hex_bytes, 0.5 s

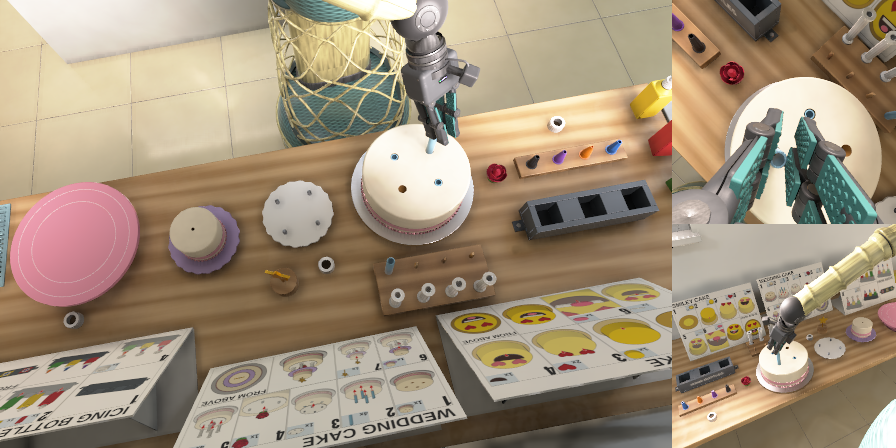R 156 722 439, 27 90 -34, -77 -1 -64, 15. Base. Camera 915, -5 94 33, 100 6 0

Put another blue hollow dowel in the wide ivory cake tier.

6B57F4AA9800800800FFF800800800
